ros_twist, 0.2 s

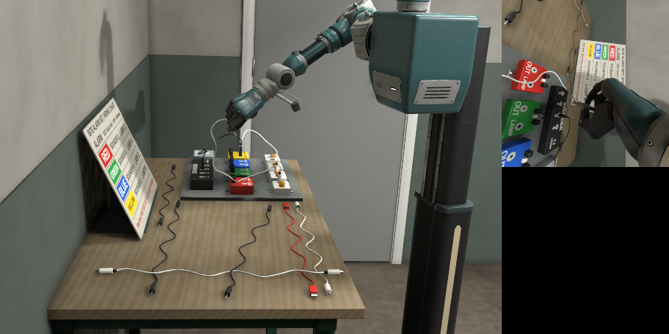R 359 -457 171, 45 -41 -79, 68 74 0, 0, tips 18 38 105, 19 60 107, 7 45 63, -10 43 56, -22 42 51. Base. Camera 774 1261 591, -26 -92 -29, -97 26 3

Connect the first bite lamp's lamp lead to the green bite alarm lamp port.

twist: {linear: {x: -0.097, y: -0.129, z: -0.085}, angular: {x: -0.64, y: -0.78, z: 0.35}}
gripper: {position: 0.000}
thumb: {thumb_x: 0.000, thumb_y: 0.000, thumb_z: 0.000}
index: {index_x: 0.000, index_y: 0.000, index_z: 0.000}
middle: {middle_x: 0.000, middle_y: 0.000, middle_z: 0.000}
ring: {ring_x: 0.000, ring_y: 0.000, ring_z: 0.000}
little: {little_x: 0.000, little_y: 0.000, little_z: 0.000}
cmd_vel: {linear: {x: 0.000, y: 0.000}, angular: {z: 0.00}}
